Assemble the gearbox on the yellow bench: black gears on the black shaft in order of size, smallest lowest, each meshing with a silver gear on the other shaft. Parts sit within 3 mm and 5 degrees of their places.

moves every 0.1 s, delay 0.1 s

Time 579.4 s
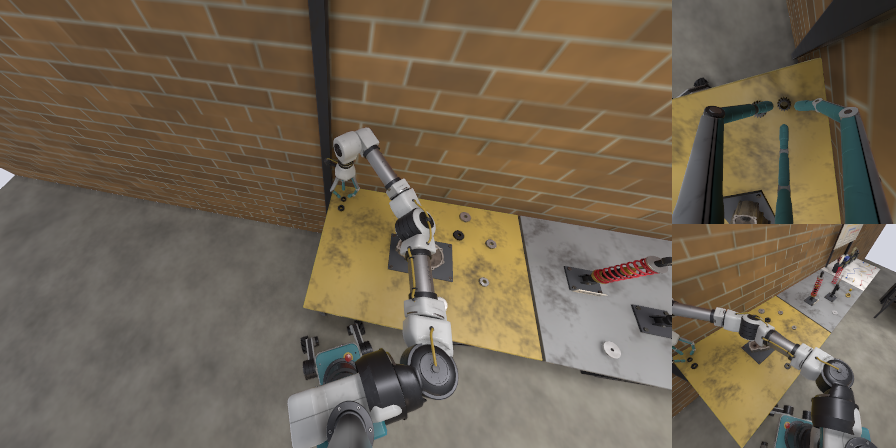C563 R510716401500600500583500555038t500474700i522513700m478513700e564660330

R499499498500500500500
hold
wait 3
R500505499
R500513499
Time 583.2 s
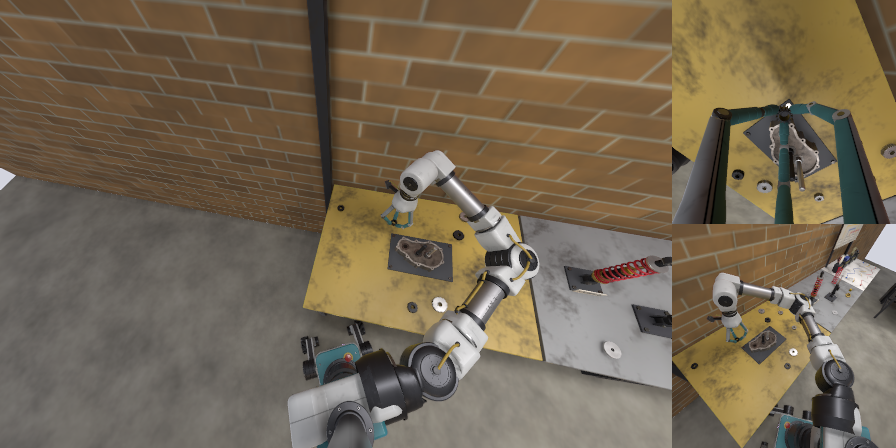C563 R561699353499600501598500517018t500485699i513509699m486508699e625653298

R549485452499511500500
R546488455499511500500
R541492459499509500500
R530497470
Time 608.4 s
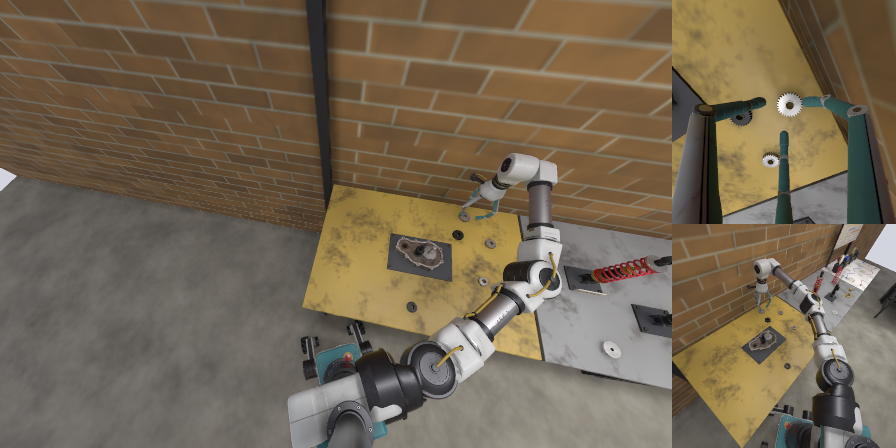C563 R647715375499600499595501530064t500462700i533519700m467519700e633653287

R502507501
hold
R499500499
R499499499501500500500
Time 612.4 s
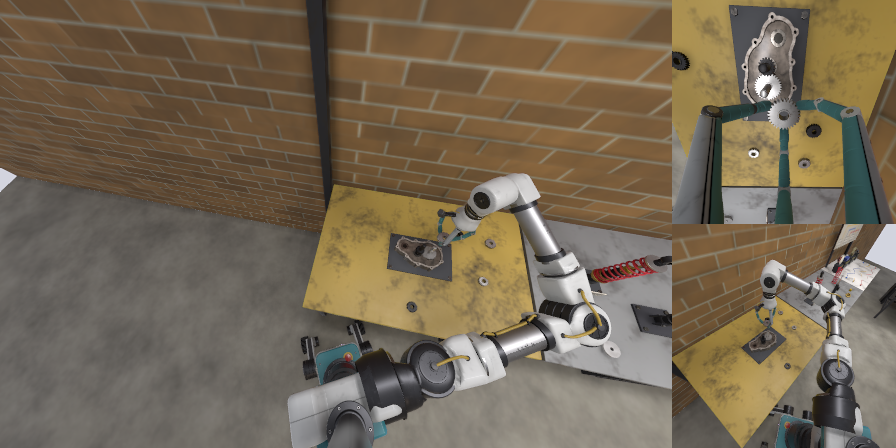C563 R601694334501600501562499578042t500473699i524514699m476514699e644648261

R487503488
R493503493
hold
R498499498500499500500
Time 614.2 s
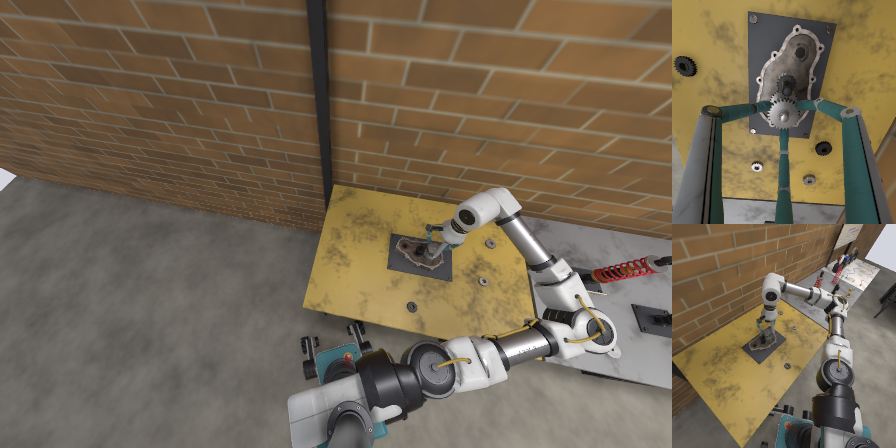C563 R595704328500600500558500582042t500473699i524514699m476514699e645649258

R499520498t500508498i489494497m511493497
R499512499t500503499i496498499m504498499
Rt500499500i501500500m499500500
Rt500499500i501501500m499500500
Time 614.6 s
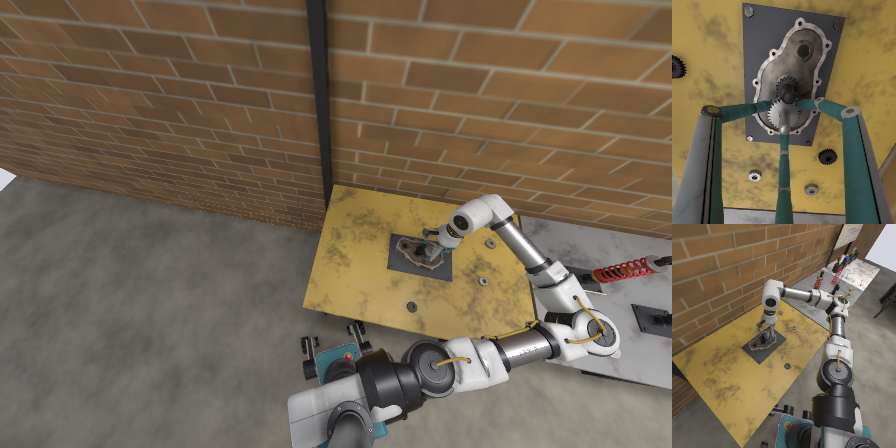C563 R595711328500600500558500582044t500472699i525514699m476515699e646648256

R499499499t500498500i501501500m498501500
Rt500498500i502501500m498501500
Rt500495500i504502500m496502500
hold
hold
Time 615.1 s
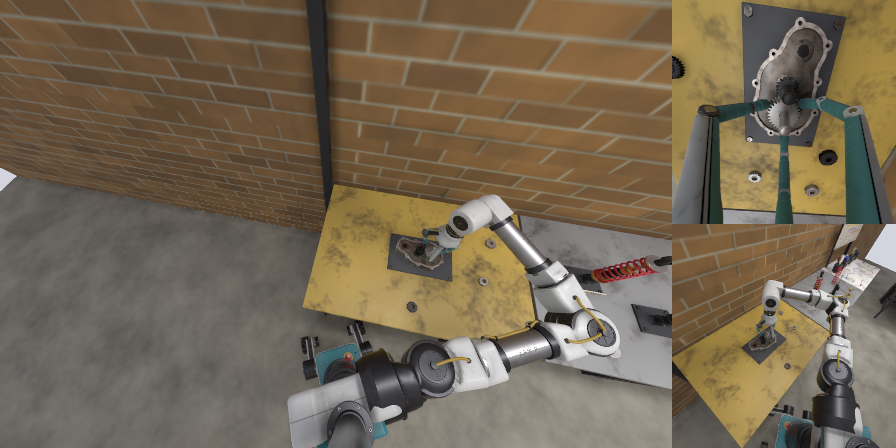C563 R595712328500600500558500582053t500467699i528516700m472517699e646648256

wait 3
R500497499
R500491498e501492497
R500483498501500500500e500481497
R499474498e501472497
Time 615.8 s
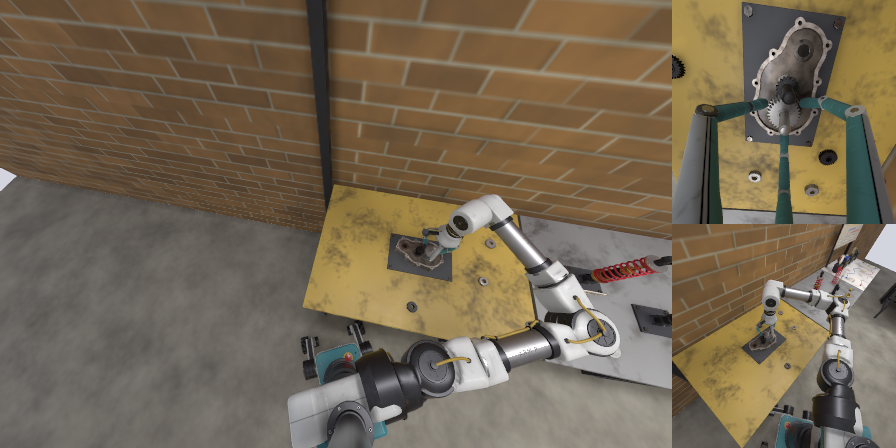C563 R595711329500600500558500582055t500466699i529517700m471517699e646648256

R499468498e501467498
R498462499e500466499
R499466499e500470500
R499470499e500474500
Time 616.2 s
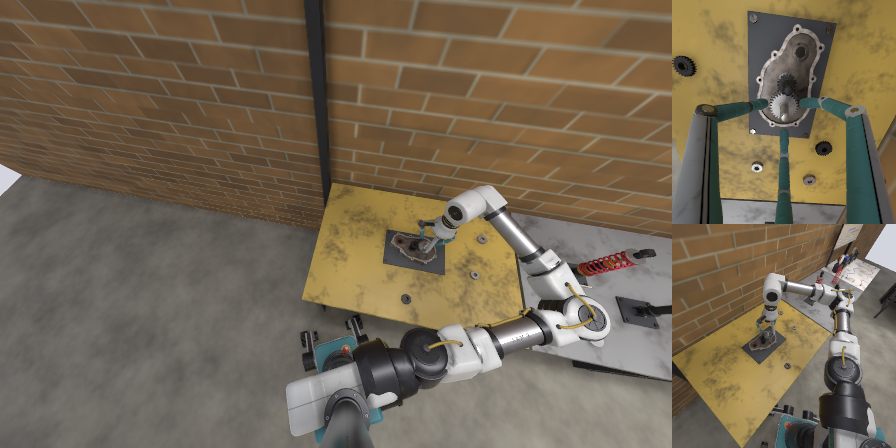C563 R592711338500600501558499582055t500466699i529517700m471517699e643647265

R499474499e500476499
R499476499e501478499
R499475499e500477499
R499474499e500476499
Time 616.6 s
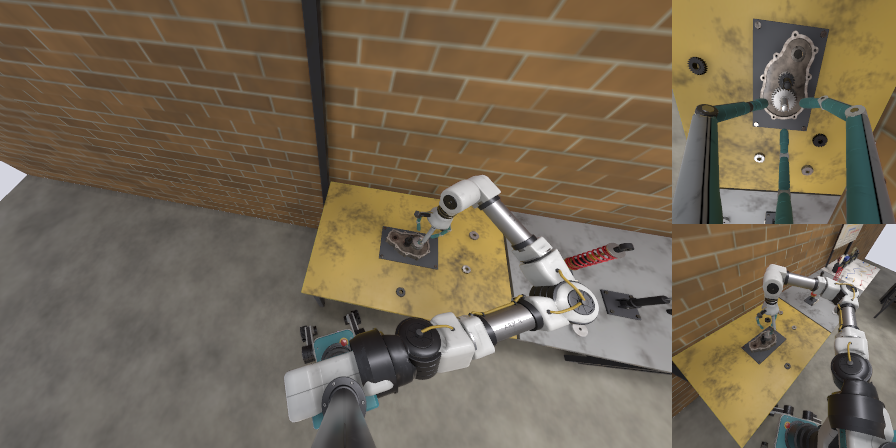C563 R590710346500600501558500582055t500466699i529517700m471517699e641647273

R499474499e500475499
R499473499e500475500
R499471499e500474500
R498472499e500473500
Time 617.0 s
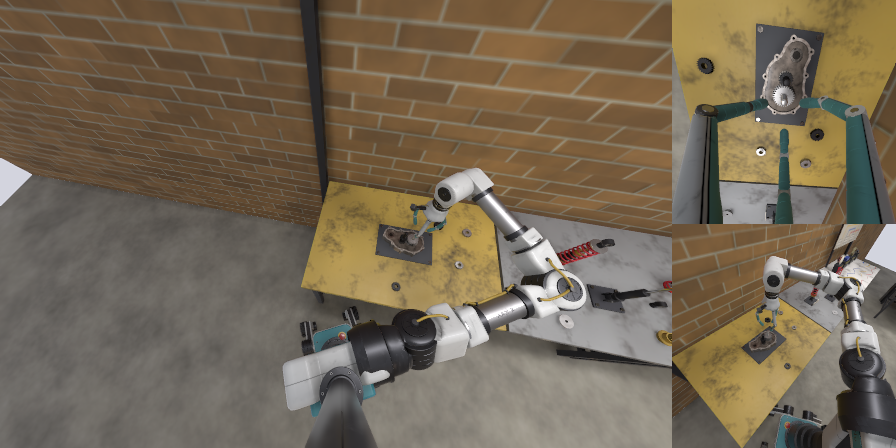C563 R588711353500600501558499582055t500466699i529517700m471517699e639649281

R499476499499500500500e500472500
R499483499e500479499
R499491499e500487499
hold
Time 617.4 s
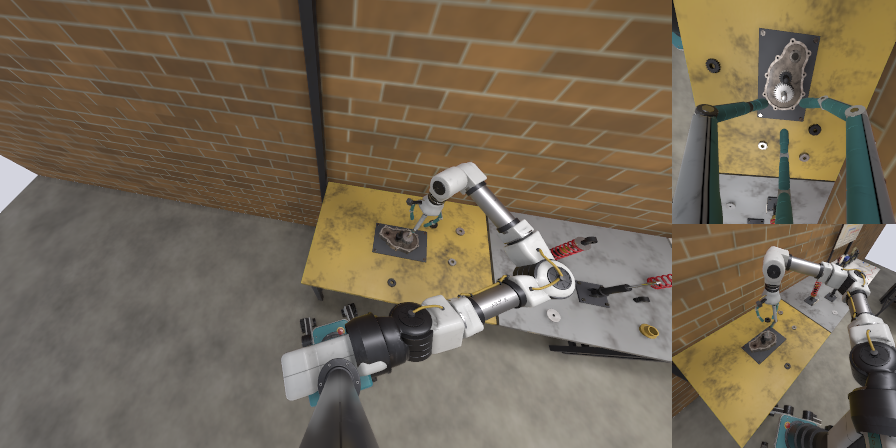C563 R586713360500600500558500582055t500466699i529517700m471517699e637650287

hold
hold
hold
R497502493500502500500
R494507486500504500500t500501500i499500500m501499500
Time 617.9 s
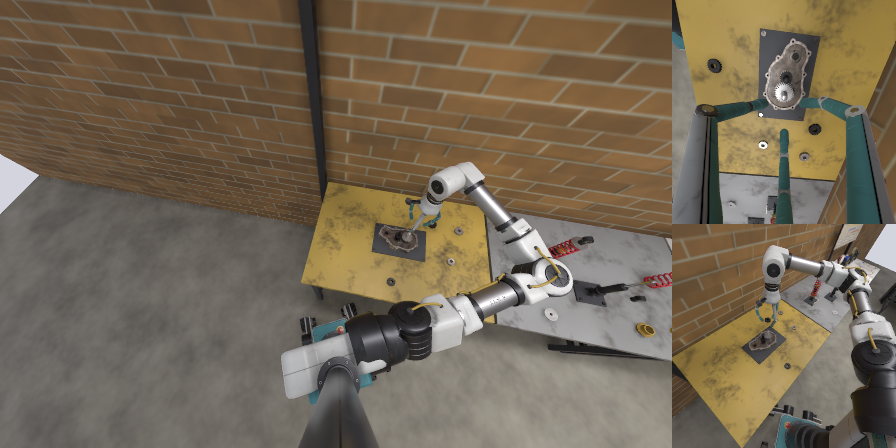C563 R586713360500600500558500582055t500466699i529517700m471517699e637650288

R489515475500508500500t500504500i494497499m505496499
R484522464500511500500t500501500i499500500m501499500
R480529455500514500500
R477533449500515500500e504473475
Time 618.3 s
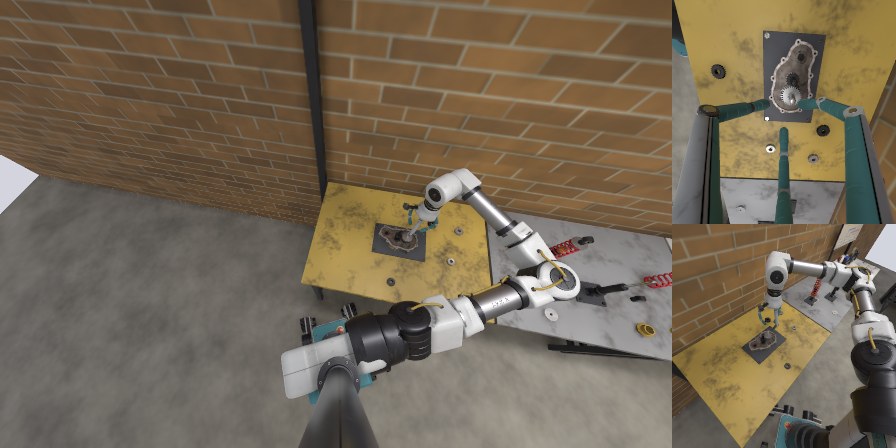C563 R583718354500600500563500577049t500469699i526515699m474515699e638647284

R476536445500516500500i501500500e504474475
R475537444500517501500
R475537444500517501500
R475537444500517501500
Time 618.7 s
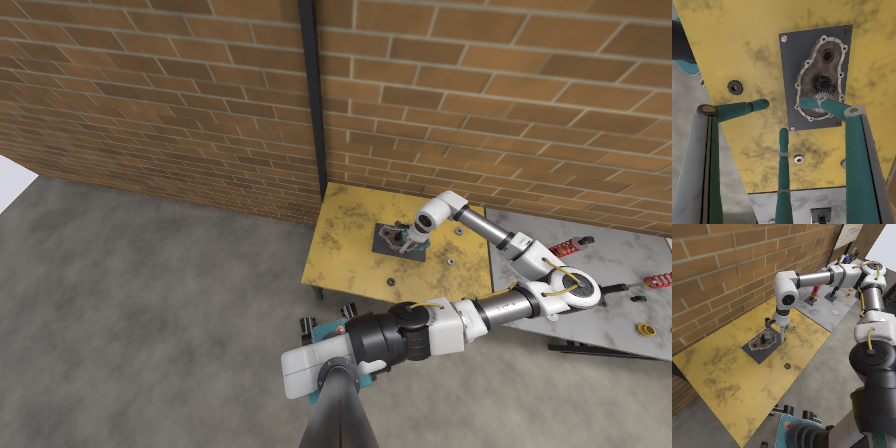C563 R576729338501600500576499565052t500467699i528516699m472516699e639640277

R475537444500517501500
R476538445500517500500
R479538452500516500500
R483538461500514500500
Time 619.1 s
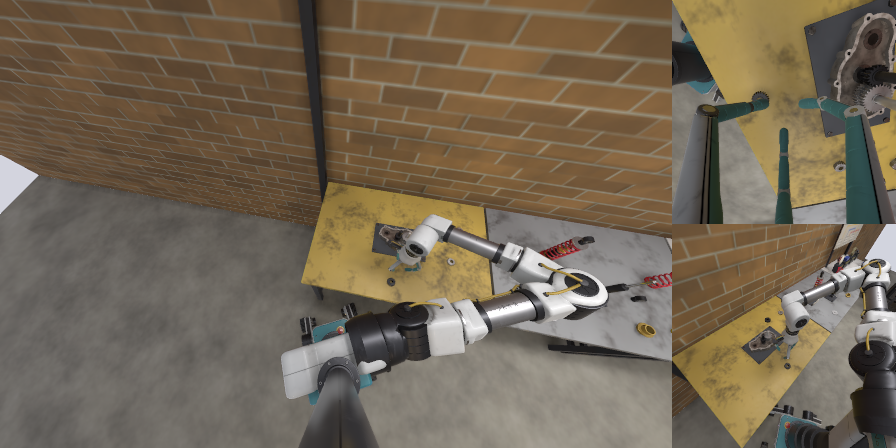C563 R569742321501600501587499550052t500467699i528516699m472516699e639638276

R488531475500510501500
R493523486500507501500
R496513493
R498507496
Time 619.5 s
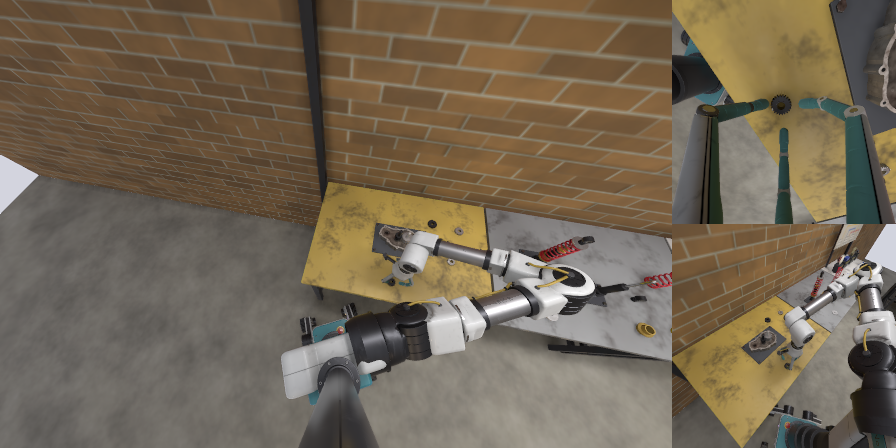C563 R565752311500600501592499538052t500467699i528516699m472516699e639642280

R499503498
hold
hold
hold
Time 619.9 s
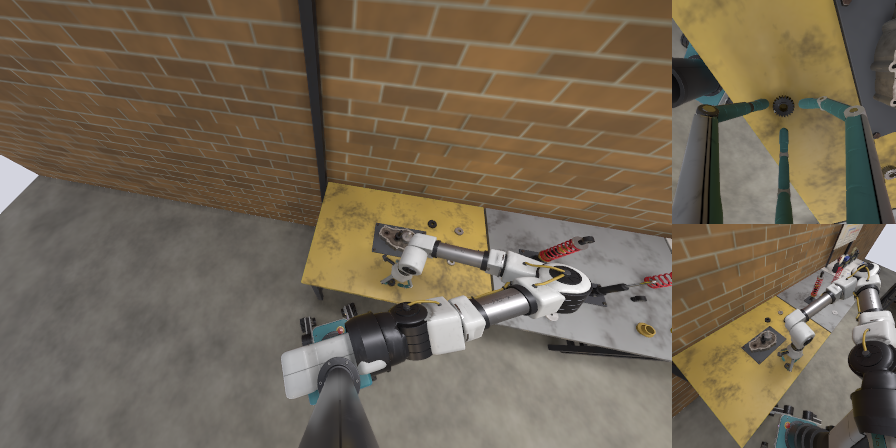C563 R565755310500600501593500537052t500467699i528516699m472516699e639643280

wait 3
R499504499
R499510499
R499516499
R499520499t500502500i498499500m502499500
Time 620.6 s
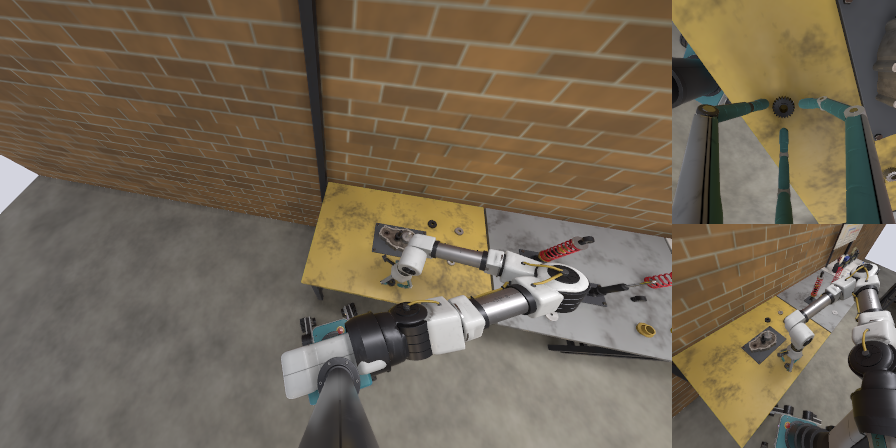C563 R565757310500600500593500537052t500467699i528516699m472516699e639644281

R499519499t500504500i496498500m504498500
R499515499
R499509498t500504500i496498500m504498500
Rt500504500i496498500m504498500
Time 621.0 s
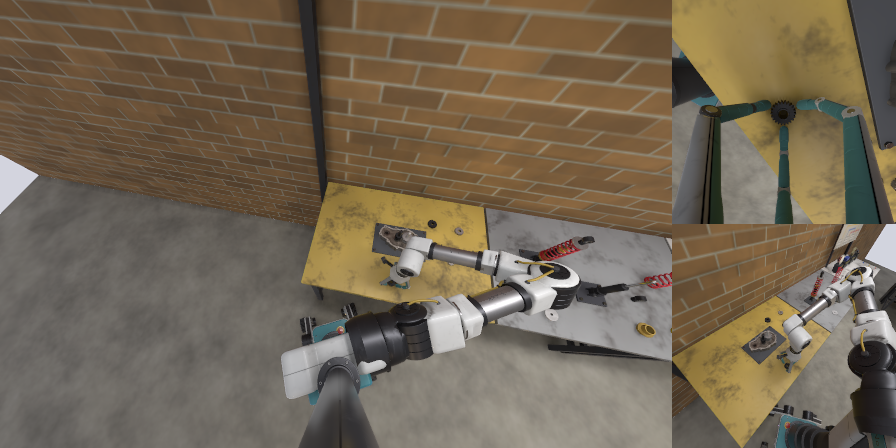C563 R565762310500600500593500537045t500471699i525514699m476514699e638648283

Rt500504500i496498500m504498500
Rt500504500i496498500m504498500
Rt500504500i496498500m504498500
Rt500499500i496497500m500499500
Rt500502499i496497498m504497498
Rt500507498i491494497m510494497
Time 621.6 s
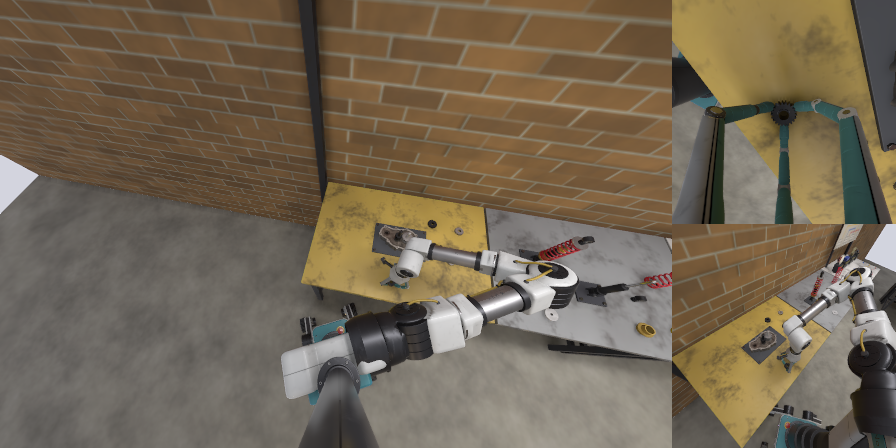C563 R565763310500600501593500537035t500476699i520512700m480512700e638648284

Rt500510497i490494496m513494496
R499498499m512494497
R499492499t500509498i489494497
R499483501i488494496m511493496
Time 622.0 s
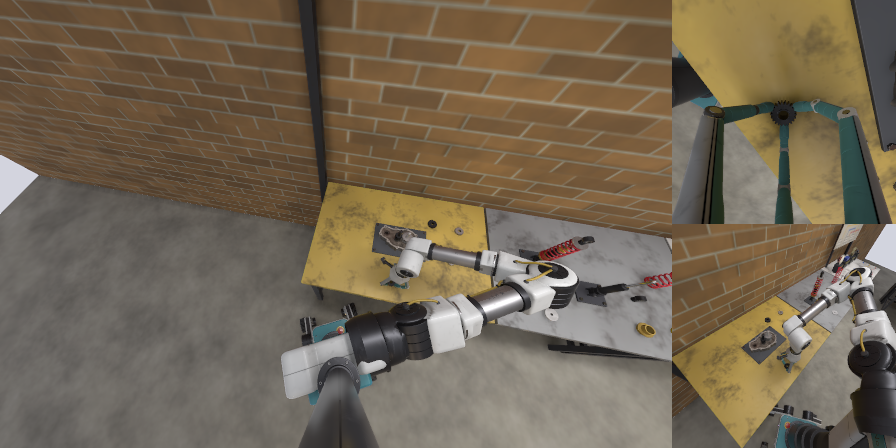C563 R565763310500600501593500537032t500477698i519511699m481511699e638648284

R500470506500503500500i488493496m511492496
R502459513500506500500t500509498
R505455527500510500500t500510498i487492496m513492496
R508455541500512500500
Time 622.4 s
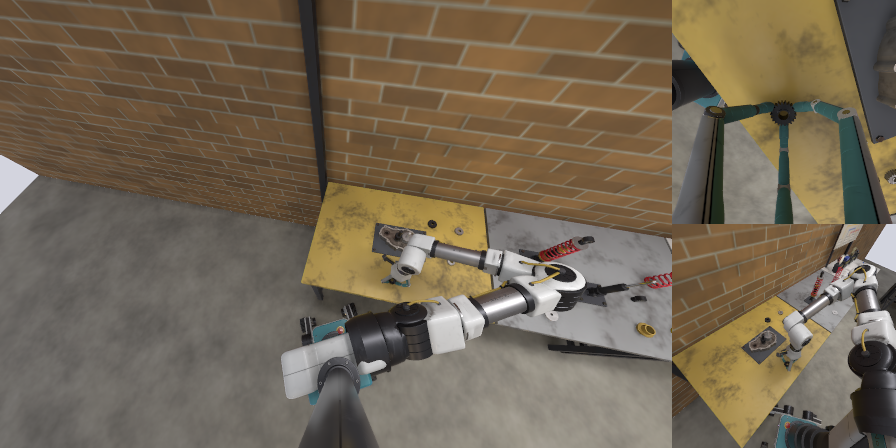C563 R565756312500600500594500534032t500477699i519511699m481511699e639644281

R511459551500514500500
R512462556500514500500
R512463558500514500500
R512465559500514500500
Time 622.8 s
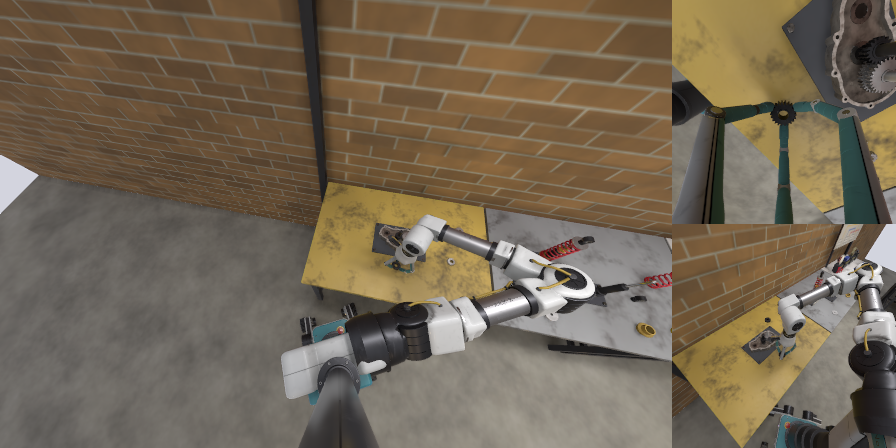C563 R568743327500600500598500521032t500477699i519511699m481511699e639642280

R512467561500515500500
R513471561501515500500
R512478558501513500500
R511486552501511499500
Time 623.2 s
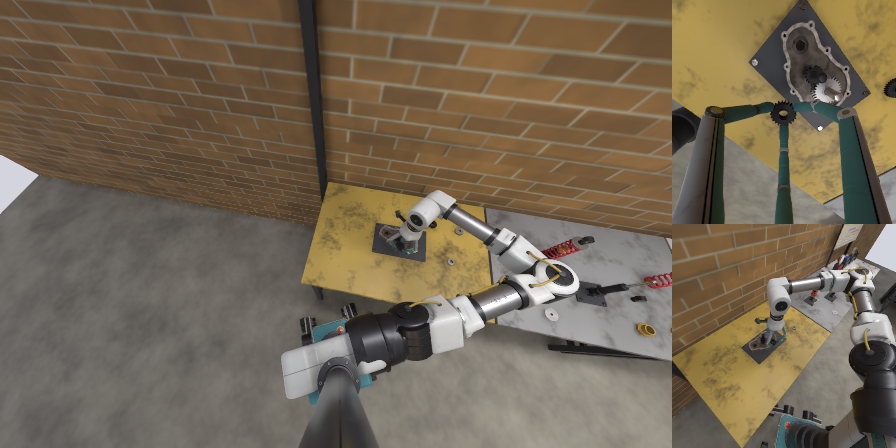C563 R573733346500600500600500505032t500477699i519511699m481511699e637649287

R508494538501508499500
R505500524
R502502512
R501501506
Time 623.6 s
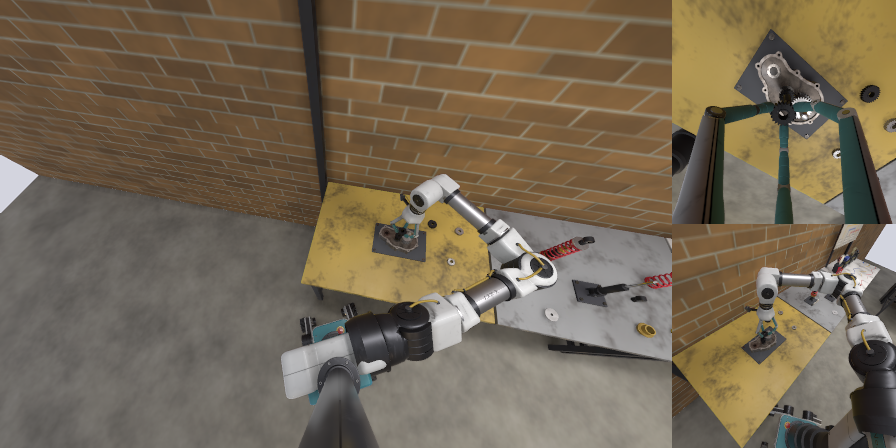C563 R576730360500600500600500494032t500477699i519511699m481511699e634657293

hold
hold
R499499499
hold
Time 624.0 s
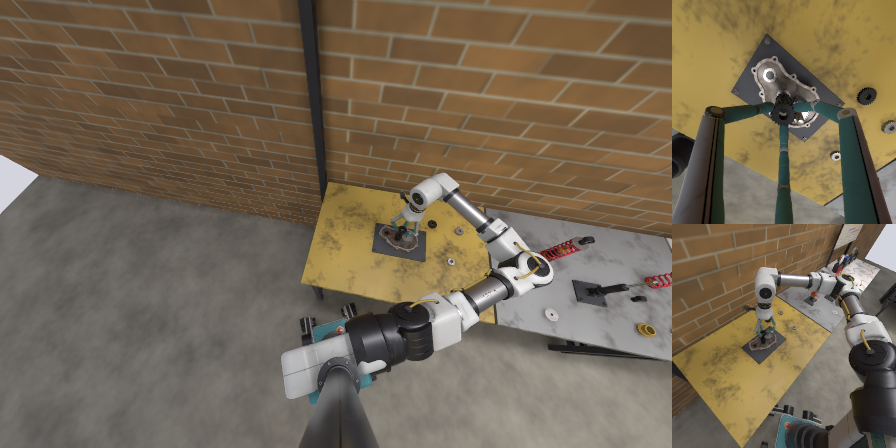C563 R576731362500600501600500494032t500477699i519511699m481511699e634658294

hold
hold
Rt500510497i488492496
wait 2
R499501499
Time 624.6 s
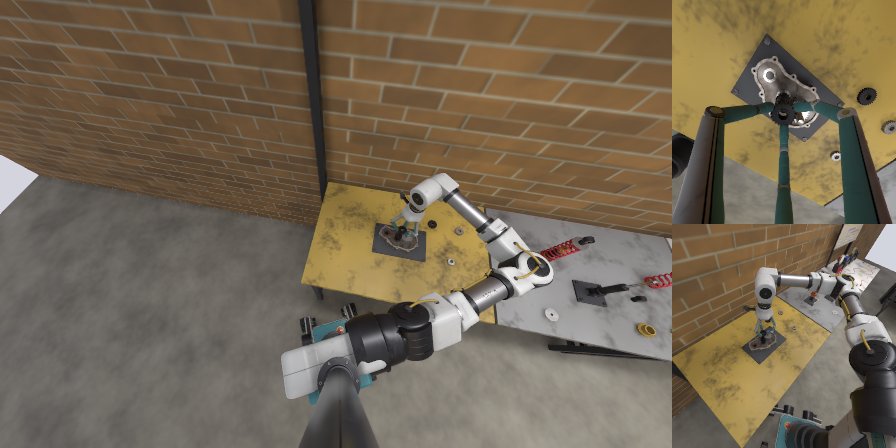C563 R576731362500600501600500494032t500477699i519511699m481511699e634658294

R499503499
R499506499
R499508499
R500512498
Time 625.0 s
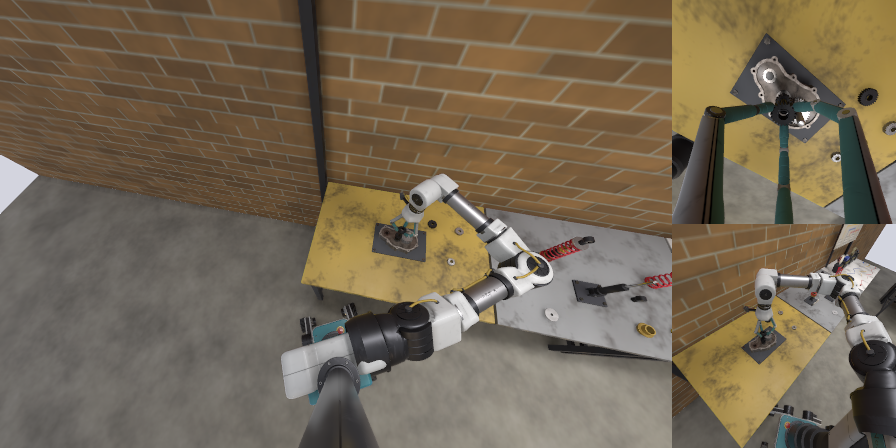C563 R576732362500600501600500494032t500477699i519511699m481511699e634658294

R500516498
R500521499
R499523499
R499520499
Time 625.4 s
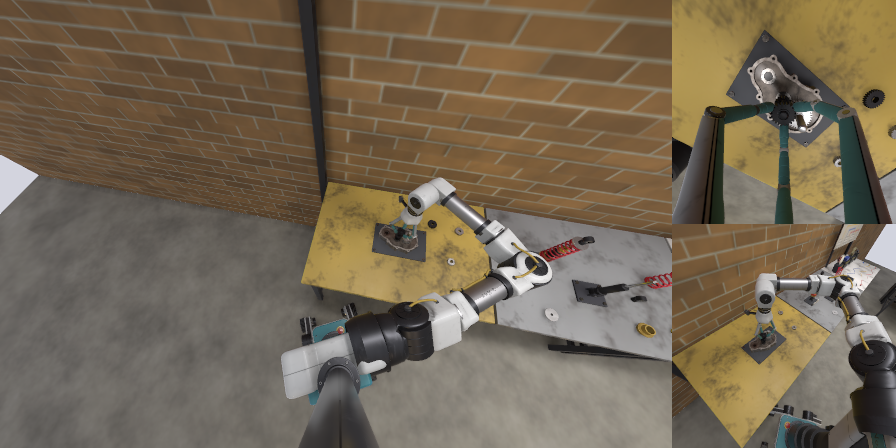C563 R576738362501600501600499494032t500477699i519511699m481511699e634659294

R499515499t500507498i491494497m509493497
R499509499500501500500t500503499i497498499m503498499
Rt500499500i501500500m500501500
Rt500499500i501501500m499501500
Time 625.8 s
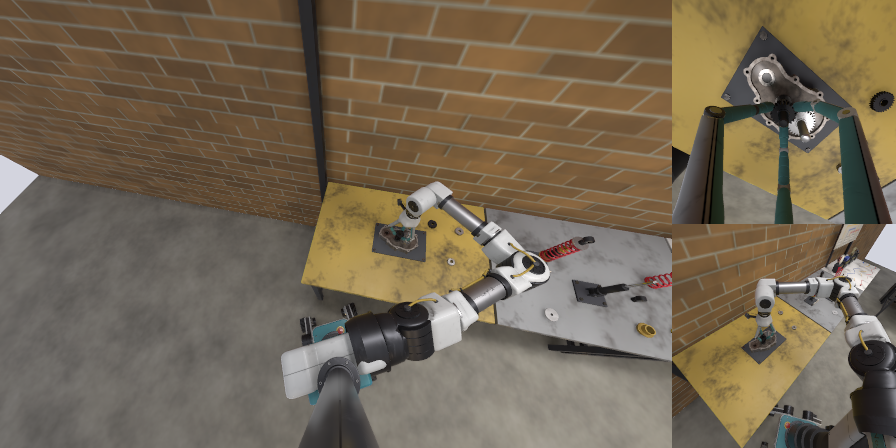C563 R576743362500600500600500493033t500476699i520511699m480511699e634661295

R499499499500500500500t500498500i501501500m498501500
Rt500498500i502501500m498501500
Rt500497500i503502500m497501500
Ri504502500m496502500
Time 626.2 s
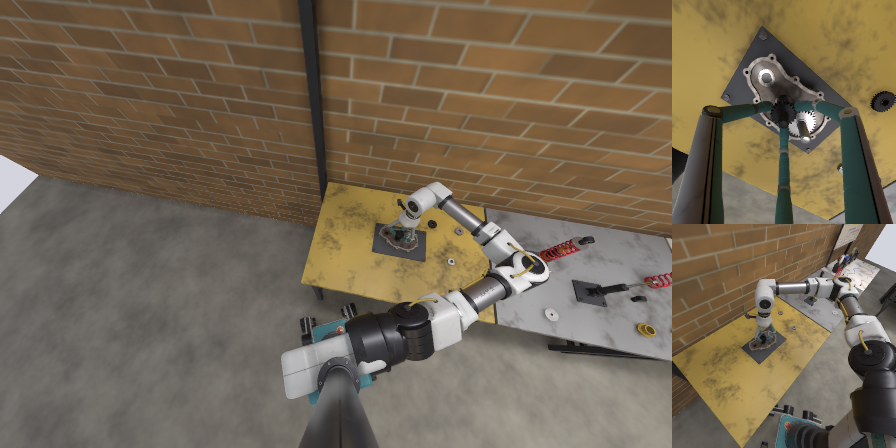C563 R576744362500600500600500493039t500474699i522513699m478513699e634661295

hold
R499498498t500497500i503502500m497502500
R499492498t500494500i505503500m495503500
R500483499
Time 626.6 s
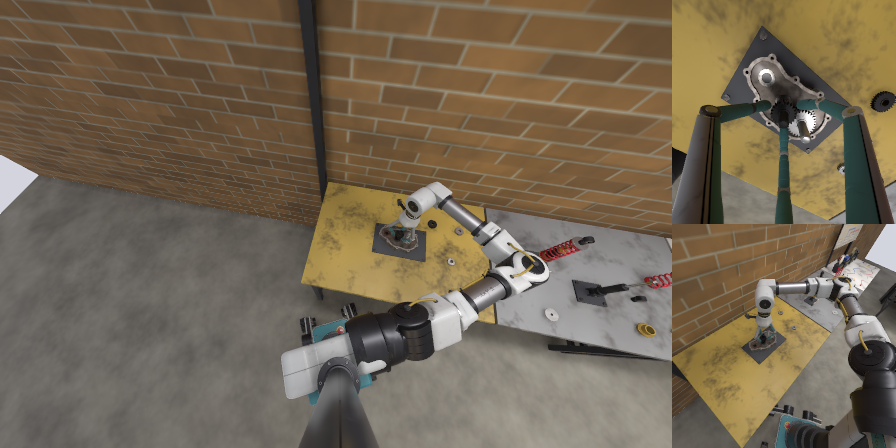C563 R576744362500600500600500493047t500470699i526515699m474515699e634661295

R504470500500499500500
R510461501500497500500
R527463503500495500500
R544473506500493500500
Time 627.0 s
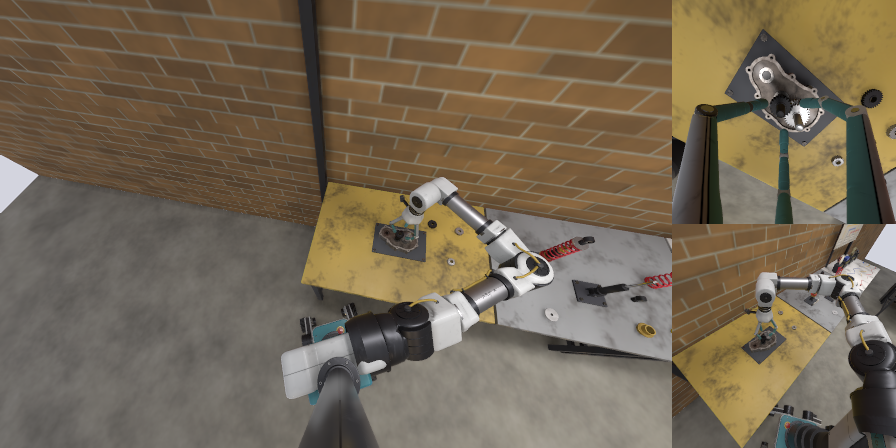C563 R578735362500600500600500495056t500466699i529517699m470517699e634659294

R558486507500491500500
R565497508500490500500
R567505509500490500500
R567509510500490500500e504487486
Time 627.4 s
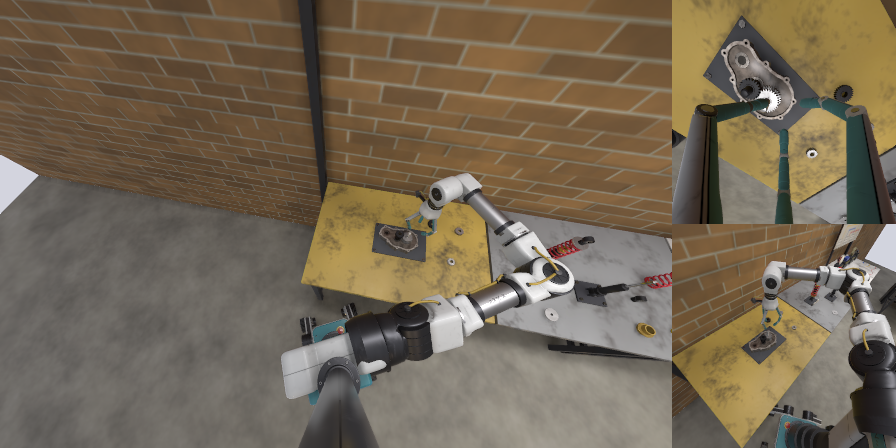C563 R596731365500600500600500505056t500466699i529517699m470517699e637650287

R566513509501490499500e503493489
R566516509501490499500
R566517509501490499500
R566518509500490499500
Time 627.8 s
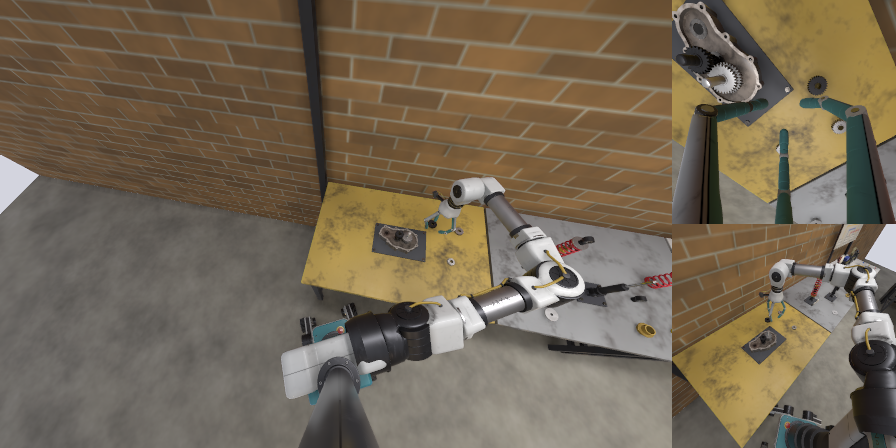C563 R617736369500600500599500516056t500466699i529517699m470517699e638647283

R565518509500490499500
R565519509501490499500
R565519508501490499500
R563520508501491499500
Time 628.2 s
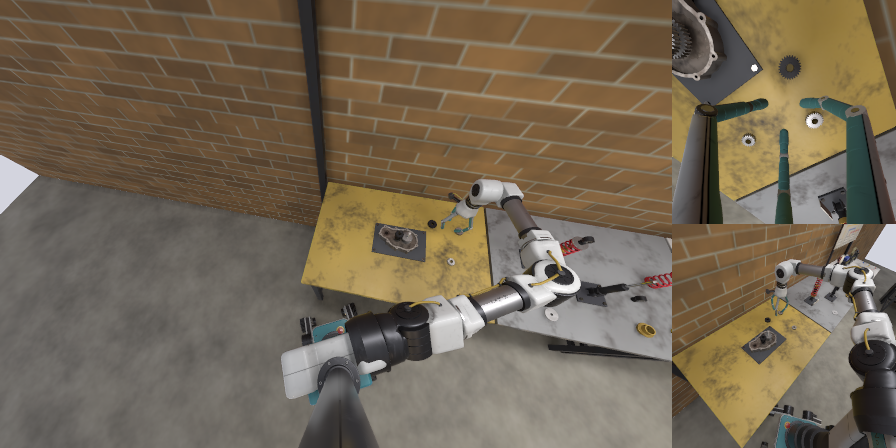C563 R639742372500600500596500526056t500466699i529517699m470517699e638648284

R556523507500491499500
R545525505500492499500
R529523502500494499500
R515518500
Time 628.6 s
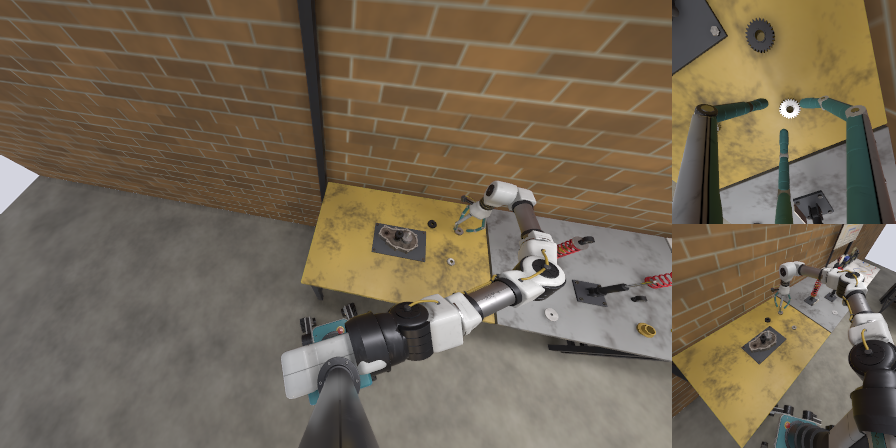C563 R656750375500600500593500536056t500466699i529517699m470517699e636654289

R506511499
R502506499501499499500
hold
R499500499
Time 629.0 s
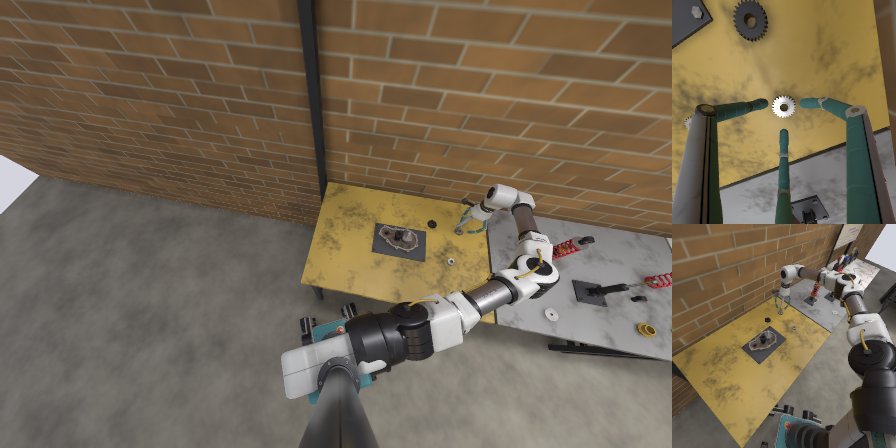C563 R659754375500600500593500538056t500466699i529517699m470517699e635657291

hold
R499498499500500500500
R499498499
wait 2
R499503498
R499509498
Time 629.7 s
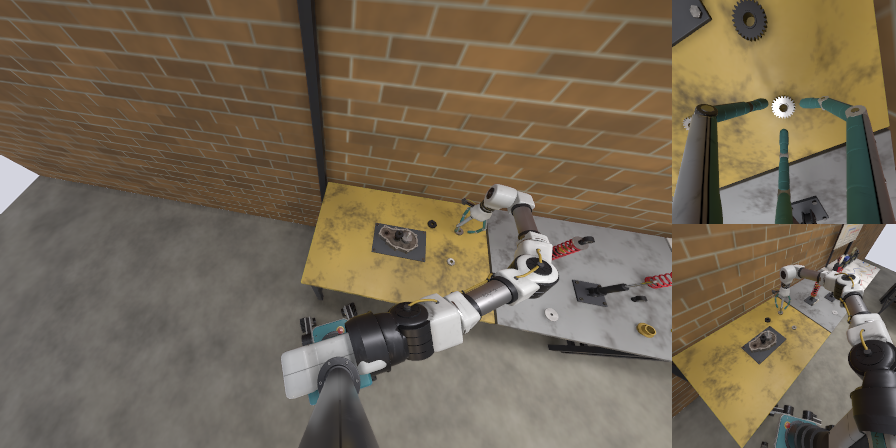C563 R659754375500600500593500538056t500466699i529517699m470517699e635657291

R499516498
R499520498t500502500i498499500m502499500
R499519498t500504500i496498500m504498500
R500515498
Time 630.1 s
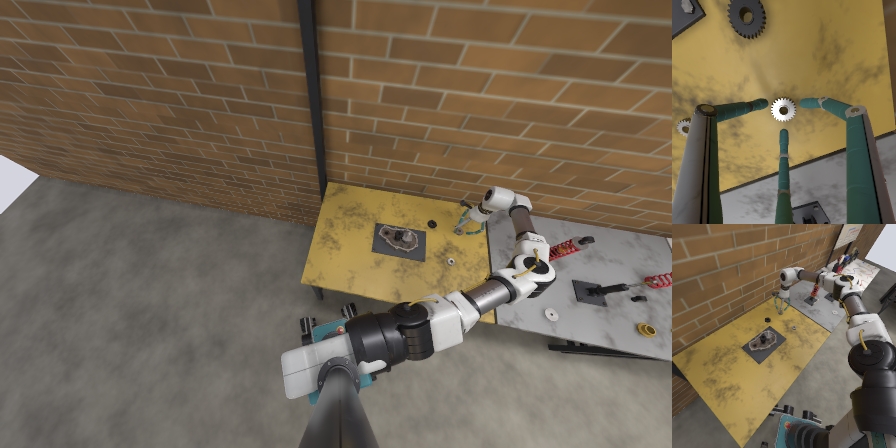C563 R659759375500600500593500538055t500466699i529517699m471517699e635659292

R500508499t500504500i496498500m504497500
Rt500504500i496498500m504497500
Ri496498500m504497500
R499499498t500504500i496498500m504498500
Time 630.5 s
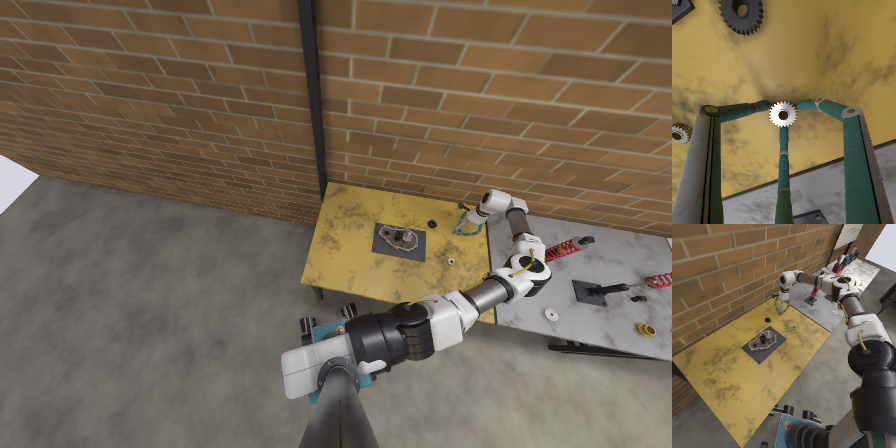C563 R659763375500600500593500538044t500472699i524514699m476514699e634661292

Rt500504500i496497500m504498500
Rt500499500m501500500
Rt500502500i496497499m504497499
Rt500506498i491495497m510494497
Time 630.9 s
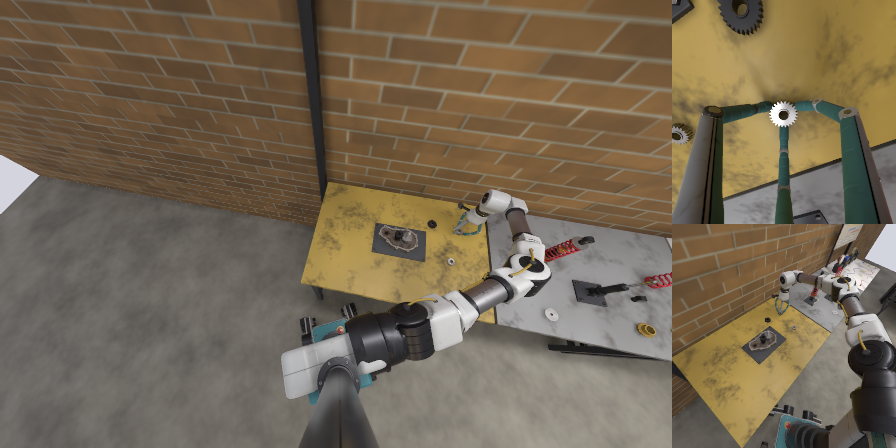C563 R659763375500600500593500538039t500473699i521512700m478513700e634661293

Rt500512497i487493495m515492495
R499497499i487493496
R498490499m513492496
R496481498
R488466496500498500500
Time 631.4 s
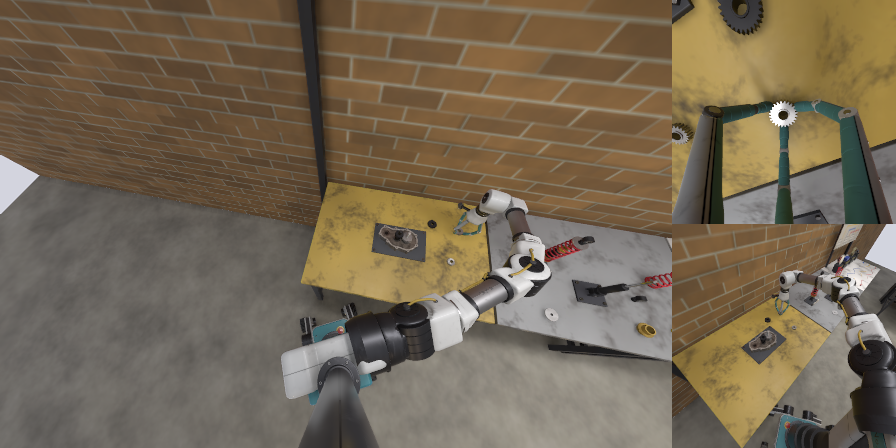C563 R659763375500600500593500538036t500475699i520512699m480512699e634661292

R478456494500495500500
R461455491500492500500
R446460488500491500500
R435466486500490500500
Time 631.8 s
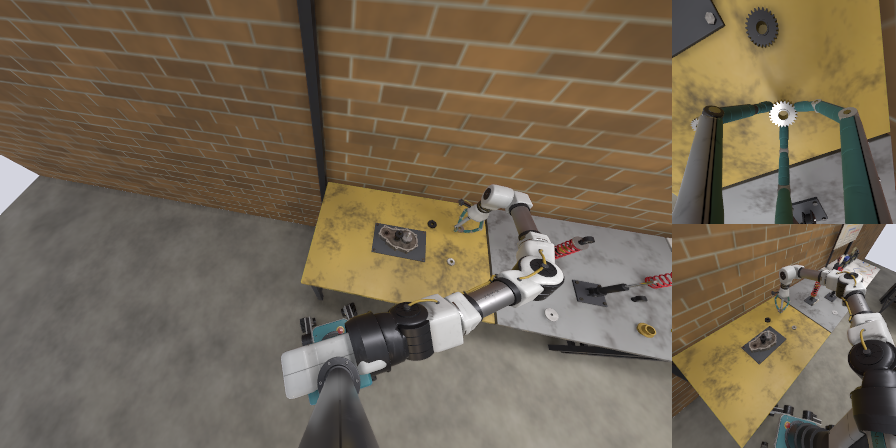C563 R653752374501600500591499542036t500475699i520512699m480512699e636654288

R430470484500490500500
R429472484500489501500
R428472484500489501500
R429473484499489501500
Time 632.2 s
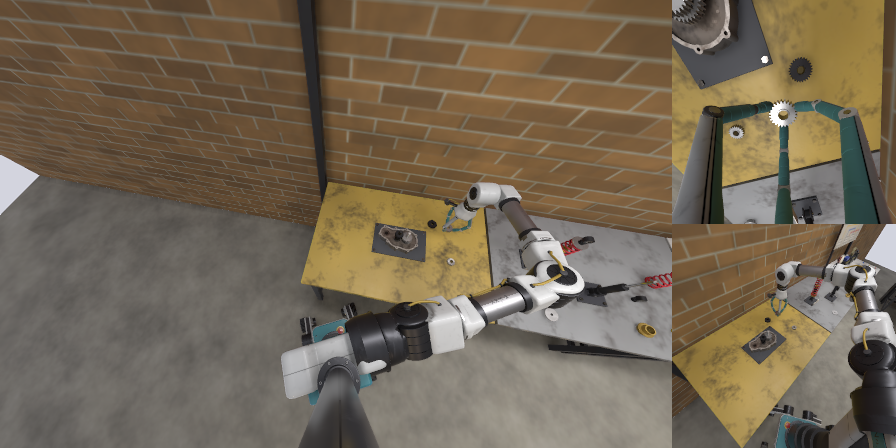C563 R632742370501600501586499552036t500475699i520512699m480512699e638646282

R428473484499490501500m512491496e500502501
R428475484499490501500e500506503
R428477484500490501500e499510507
R432482485500490500500
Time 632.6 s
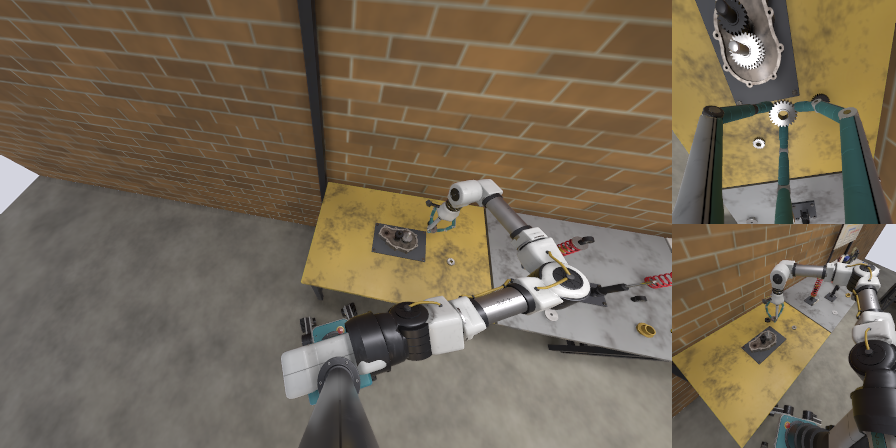C563 R610734365500600500579499561036t500475699i520512699m479511699e638645282

R438488486500491500500
R453495490500493500500
R469500492
R483502495
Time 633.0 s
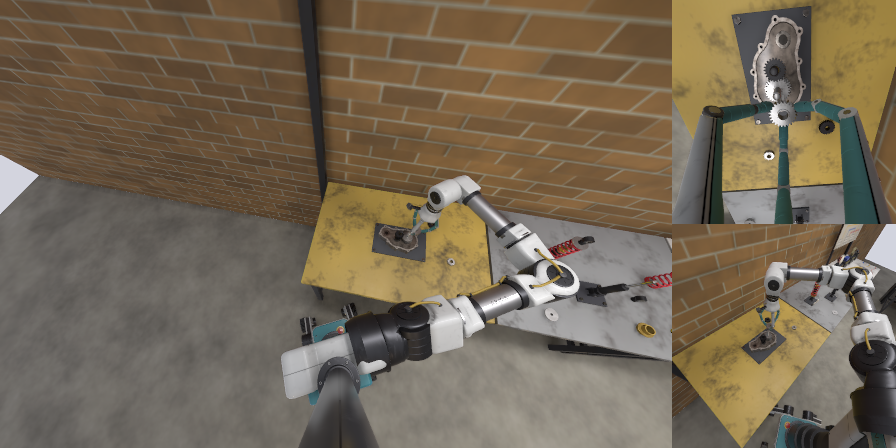C563 R590730361501600501572499569036t500475699i520512699m479511699e637649286

R490502497
R495501498
hold
hold
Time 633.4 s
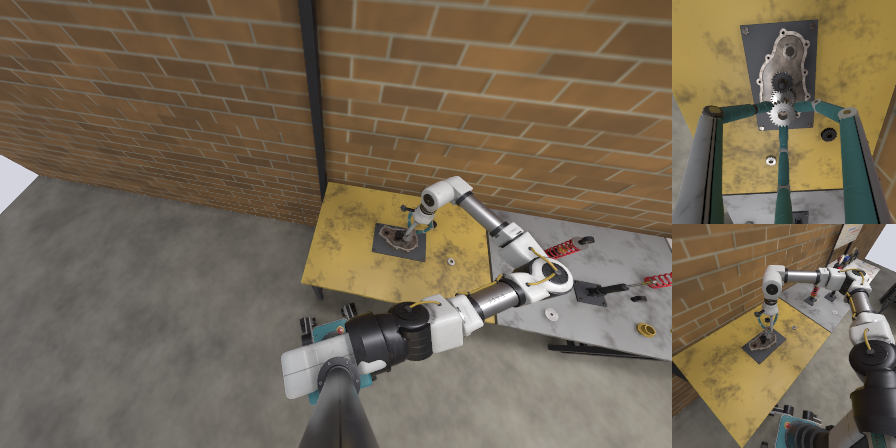C563 R586731360501600501571499570036t500475699i520512699m479511699e637651287

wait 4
R500500499i489492496
R500503499
R500506499
R499508499
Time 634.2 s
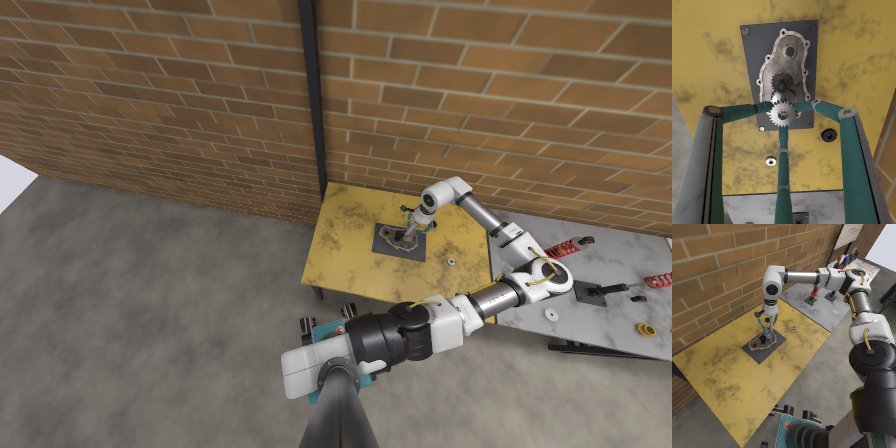C563 R586732360500600500571499570036t500475699i520512699m479511699e637651287

R499512499
R499516499
R499521499
R499523499
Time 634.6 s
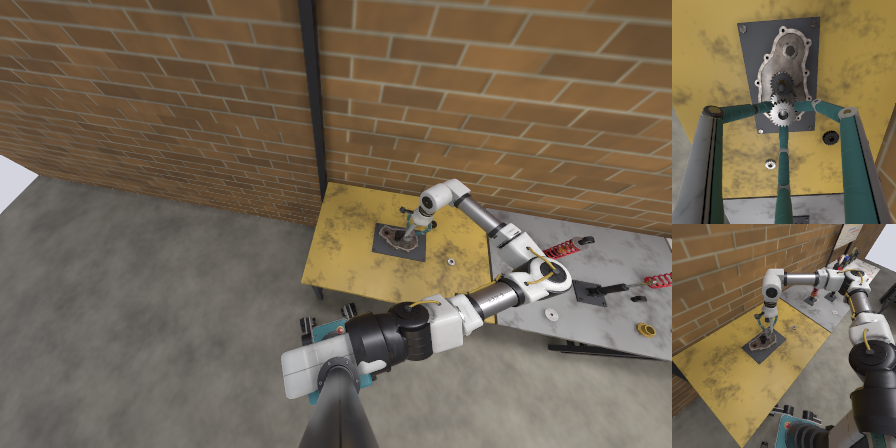C563 R586736360500600500571500570036t500475699i520512699m480511699e637651288

R499520499
R499515499t500508498i491494497m509493497
R499508499t500502499i497498499m503498499
Rt500499500i501500500m499500500
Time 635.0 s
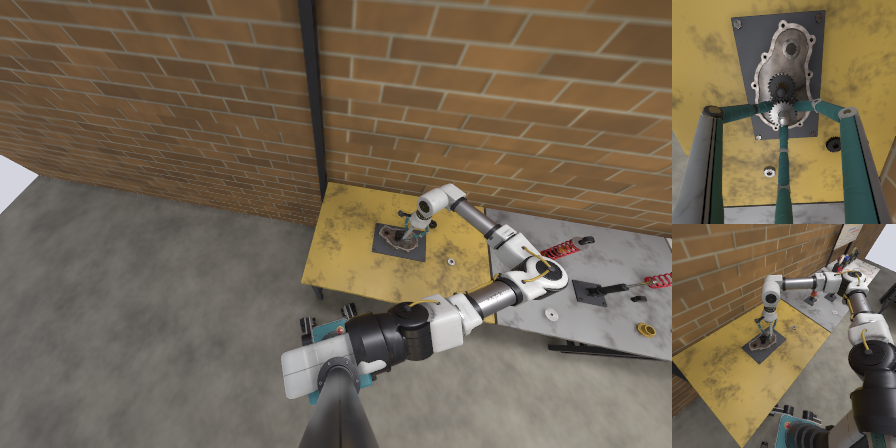C563 R586743360500600500571500570036t500475699i520512699m479511699e636653289

R499501499t500499500i501501500m499501500
Rt500498500i502501500m498501500
Rt500498500i502501500m498501500
Rt500497500i503501500m497501500
